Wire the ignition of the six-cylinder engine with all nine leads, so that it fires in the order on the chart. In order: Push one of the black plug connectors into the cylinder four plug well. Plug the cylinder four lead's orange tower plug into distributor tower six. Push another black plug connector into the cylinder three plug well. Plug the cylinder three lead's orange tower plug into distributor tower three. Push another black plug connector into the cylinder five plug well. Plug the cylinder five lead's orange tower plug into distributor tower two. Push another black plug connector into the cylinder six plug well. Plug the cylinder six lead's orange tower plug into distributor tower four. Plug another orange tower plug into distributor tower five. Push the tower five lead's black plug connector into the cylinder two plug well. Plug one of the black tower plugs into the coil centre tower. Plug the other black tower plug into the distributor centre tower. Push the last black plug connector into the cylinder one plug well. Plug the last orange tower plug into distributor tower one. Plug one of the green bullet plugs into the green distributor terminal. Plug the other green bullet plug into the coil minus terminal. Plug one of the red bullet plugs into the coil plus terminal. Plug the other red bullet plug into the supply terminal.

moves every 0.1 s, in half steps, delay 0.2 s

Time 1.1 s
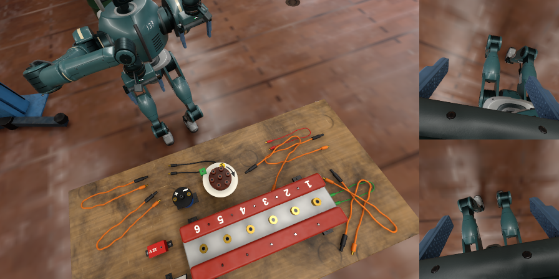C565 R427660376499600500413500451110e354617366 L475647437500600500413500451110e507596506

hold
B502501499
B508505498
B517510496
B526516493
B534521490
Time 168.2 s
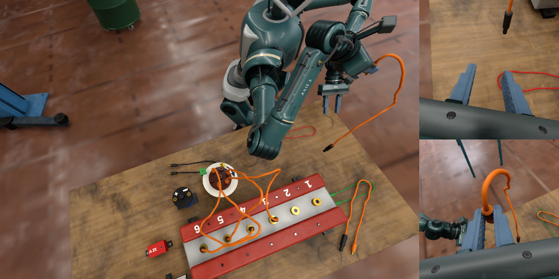C565 R604610352583556507509499400013e531638310 L625700373505567426400507500038e651629475

hold
L498502494501500502500
L495506485501500504500
L490514467500500508500e492508467
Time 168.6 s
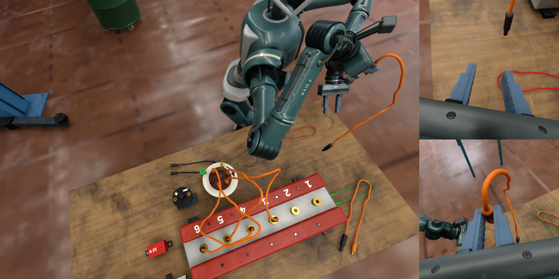C565 R604610352583556507509499400013e531638310 L625700373505567426400507500038e651629475

L486522452499500511500e487514452
L482528439500500513500e485524444
L479530431500500515500e479526437
L481526430500500515500
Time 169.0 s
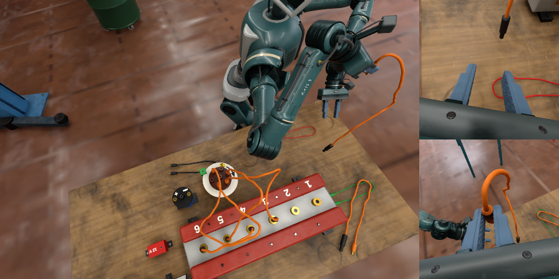C565 R604610352583556507509499400013e531638310 L623702367501568426400502500038e649631468

L484524434499500511500
L491518442500500506500
L498514451e475510459
L502506464e486516475
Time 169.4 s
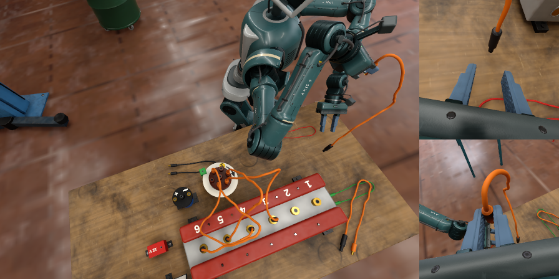C565 R604610352583556507509500400013e531638310 L619708352494568426400492500038e644636455

L500506479
L501502489
hold
hold
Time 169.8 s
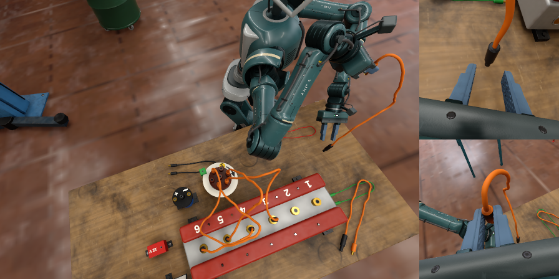C565 R604610352583556507509500400013e530638310 L619711344494568427400490500038e640638448

hold
hold
hold
L501502502
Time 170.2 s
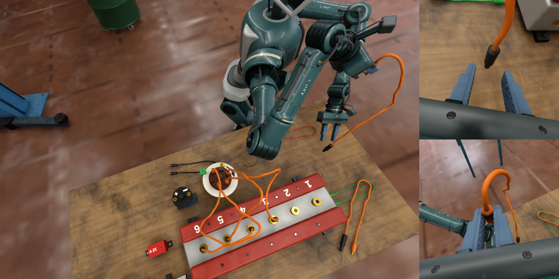C565 R604610352583556507509500400013e530638310 L619711343494568427400490500038e640638448

hold
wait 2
L500498492
L499498484e496512493
L498500473e495526489
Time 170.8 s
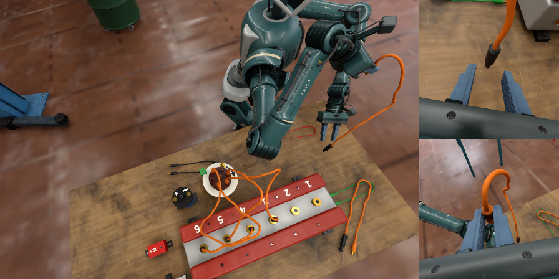C565 R604610352583556507509500400013e530638310 L619711344494568427400490500038e640638448

L498502467e491532484
L499506469e492534486
L499512475e493534490
L501512483e493526490
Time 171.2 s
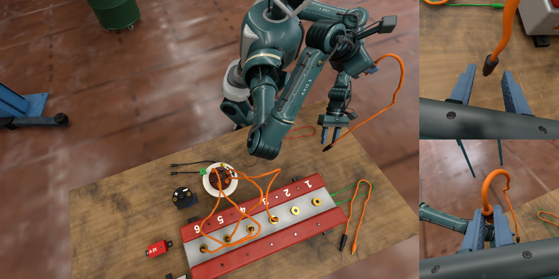C565 R604610352583556507509499400013e531638310 L619711339494568427400490500038e638643445

L501510489e496520495
Le500512500
hold
hold
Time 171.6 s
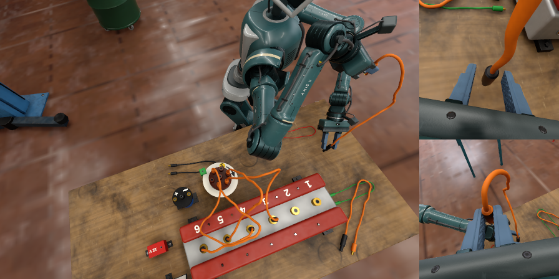C565 R604610352583556507509500400013e530638310 L619713335494568427400490500038e637648443

L500500500500500500463
hold
hold
hold
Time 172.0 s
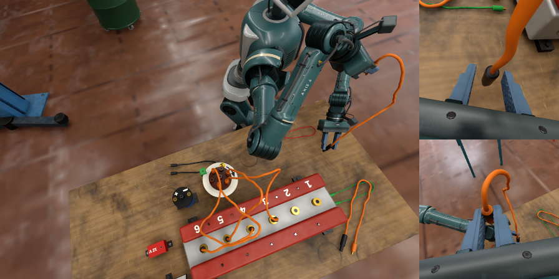C565 R604610352583556507509500400013e531638310 L619713335494568427400490500034e637649443

hold
hold
hold
hold
